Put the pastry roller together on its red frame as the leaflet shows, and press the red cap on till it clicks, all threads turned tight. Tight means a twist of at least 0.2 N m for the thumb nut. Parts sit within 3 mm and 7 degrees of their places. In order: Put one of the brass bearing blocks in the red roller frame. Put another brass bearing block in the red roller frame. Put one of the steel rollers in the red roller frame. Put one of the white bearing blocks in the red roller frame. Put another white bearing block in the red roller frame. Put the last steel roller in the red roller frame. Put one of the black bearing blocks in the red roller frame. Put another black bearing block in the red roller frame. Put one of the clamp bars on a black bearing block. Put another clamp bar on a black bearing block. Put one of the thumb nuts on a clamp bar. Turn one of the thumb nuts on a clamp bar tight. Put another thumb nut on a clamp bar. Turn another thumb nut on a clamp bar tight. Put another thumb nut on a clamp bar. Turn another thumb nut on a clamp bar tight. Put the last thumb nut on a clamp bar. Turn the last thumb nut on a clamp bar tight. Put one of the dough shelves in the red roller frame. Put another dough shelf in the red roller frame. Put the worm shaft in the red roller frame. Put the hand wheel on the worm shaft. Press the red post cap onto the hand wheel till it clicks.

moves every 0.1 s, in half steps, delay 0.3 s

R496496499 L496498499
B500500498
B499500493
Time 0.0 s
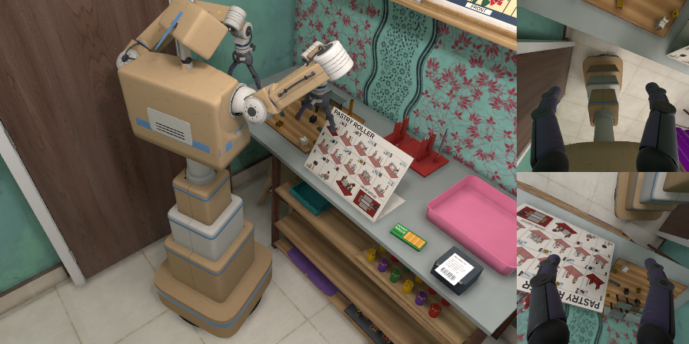C543 R550756590500600500414500551126t500426646i500574647e550660540 L479748654500600500586500449126t500575646i500426647e425670659

R498498499 B498500486
B497499479
B497499473
B496499466
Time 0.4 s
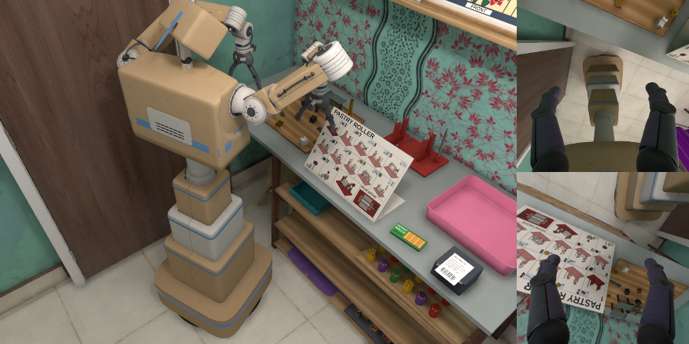C543 R550756587500600500415500553126t500426646i500574647e549660537 L480748653500600500585500447126t500575646i500426647e426670659

B495499459
B494498452
B493498447
B492499442
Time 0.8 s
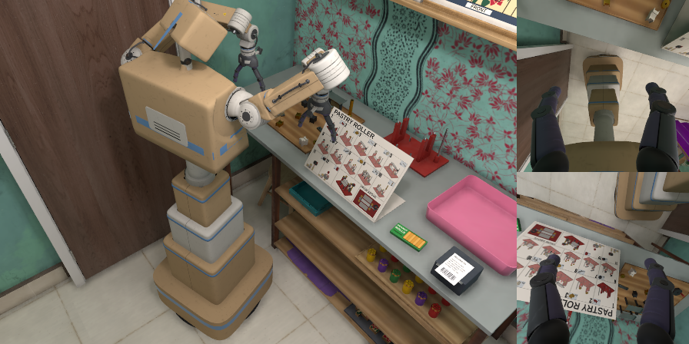C543 R550756576500600500420500560126t500426646i500574647e546660529 L486748647500600500580500440126t500575646i500426647e431670658

B492499437
B491498431
R496496501 B491498428
B490498424
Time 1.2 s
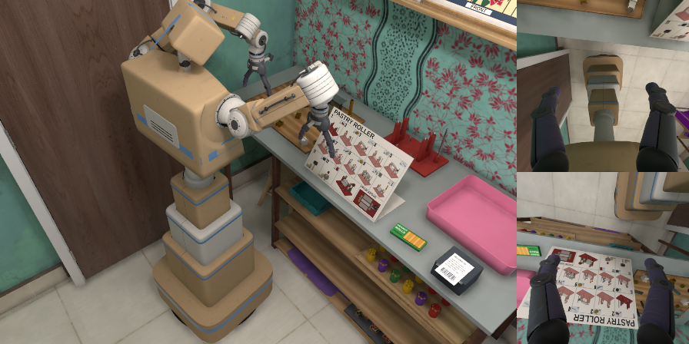C543 R546756551500600500433500574126t500426646i500574647e531660503 L496748632500600500568500426126t500575646i500426647e445670653

B490498422
B490498420
B490498418
B489498415
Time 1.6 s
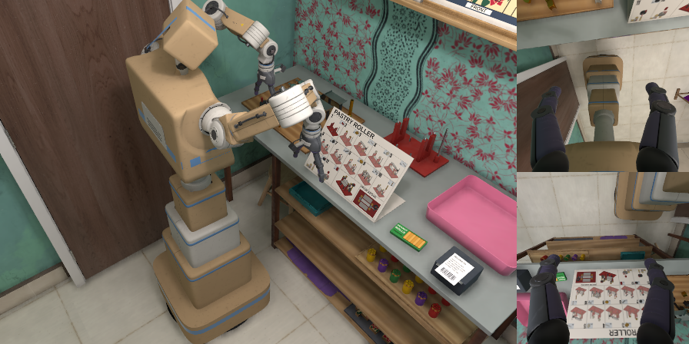C543 R534756522500600500451500587126t500426646i500574647e509660478 L504748612500600500549500413126t500575646i500426647e460670644

B489498416
B489498416
B489498414
B490498417
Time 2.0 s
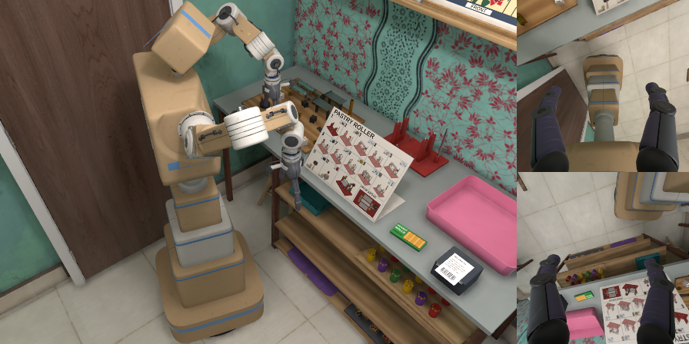C543 R515756494500600500474500597126t500426646i500574647e480660458 L508748590500600500526500403126t500575646i500426647e473670631

B490498418
B490498421
B490498423
B490498426
